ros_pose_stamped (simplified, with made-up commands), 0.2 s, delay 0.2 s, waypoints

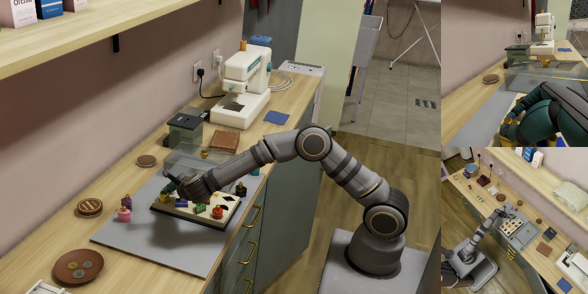R 675 23 78, 76 0 -66, 0 -100 0, 3, tips 13 28 104, 14 49 106, 5 37 54. Base. Camera 159 1012 845, 29 -83 -48, -93 -36 6
pose: {position: {x: 0.6745, y: 0.0225, z: 0.0784}, orientation: {x: -0.910, y: -0.002, z: -0.415, w: 0.001}}
gripper: {position: 0.0026}
thumb: {thumb_x: 0.0127, thumb_y: 0.0279, thumb_z: 0.1043}
index: {index_x: 0.0136, index_y: 0.0488, index_z: 0.1056}
middle: {middle_x: 0.0053, middle_y: 0.0375, middle_z: 0.0542}
base: {forward: 0.0000, left: 0.0000, turn_left: 0.000}

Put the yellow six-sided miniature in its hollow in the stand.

pose: {position: {x: 0.6743, y: 0.0225, z: 0.0730}, orientation: {x: -0.910, y: -0.002, z: -0.415, w: 0.001}}
gripper: {position: 0.0007}
thumb: {thumb_x: 0.0130, thumb_y: 0.0311, thumb_z: 0.1033}
index: {index_x: 0.0136, index_y: 0.0459, index_z: 0.1046}
middle: {middle_x: 0.0052, middle_y: 0.0375, middle_z: 0.0540}
